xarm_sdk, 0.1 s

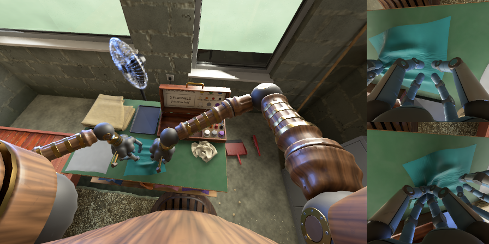R 368 169 895, 1 31 -95, 75 63 22, 0, tips 0 -12 179, 10 -2 181, -1 6 182, -14 1 180. L 377 319 875, -1 -21 -98, -68 72 -15, 33, tips 0 27 179, 26 0 179, 0 -26 179, -26 0 179. Camera 102 6 1708, 53 4 -85, 7 -100 0
right.set_servo_cartesian([367.6, 169.1, 894.7, 167.3, -12.8, 132.9])
right.set_gripper_position(0)
right.move_thumb(0.0, -12.2, 179.5)
right.move_index(10.3, -2.1, 181.2)
right.move_middle(-0.9, 5.9, 182.0)
right.move_ring(-13.8, 0.9, 179.7)
left.set_servo_cartesian([377.4, 318.8, 874.9, -171.3, -8.5, -137.9])
left.set_gripper_position(144)
left.move_thumb(0.0, 26.5, 178.8)
left.move_index(25.8, -0.3, 178.8)
left.move_middle(0.0, -26.3, 178.8)
left.move_ring(-26.2, -0.3, 178.7)

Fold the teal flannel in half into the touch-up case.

right.set_servo_cartesian([368.4, 170.5, 898.8, 167.3, -12.8, 132.9])
right.move_thumb(0.0, 0.6, 172.3)
right.move_index(-11.5, 0.2, 168.0)
right.move_middle(-0.1, -16.3, 170.3)
right.move_ring(4.5, 0.3, 169.4)
left.set_servo_cartesian([377.3, 317.0, 875.2, -171.9, -7.7, -137.8])
left.set_gripper_position(174)
left.move_thumb(0.0, 31.3, 178.8)
left.move_index(31.5, -0.3, 178.8)
left.move_middle(0.0, -31.4, 178.8)
left.move_ring(-31.3, -0.3, 178.7)
